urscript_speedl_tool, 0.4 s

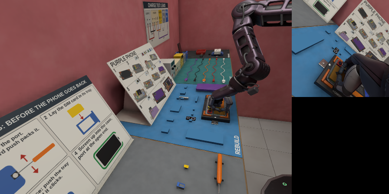R 252 377 546, -2 100 -1, -91 -2 41, 0, tips 14 27 89, 16 42 89, 6 36 62, -8 34 56, -18 33 50. Base. Camera 1201, -5 45 89, 99 12 0

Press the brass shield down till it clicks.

speedl(in_tool([0.002, 0.003, -0.041, 0.00, 0.00, 0.00]), a=5)
rq_move(255)
set_thumb([0.001, 0.003, 0.001])
set_index([0.000, 0.000, 0.000])
set_middle([0.000, 0.000, 0.000])
set_ring([0.000, 0.000, 0.000])
set_little([0.000, 0.000, 0.000])
set_base([0.000, 0.000, 0.000])
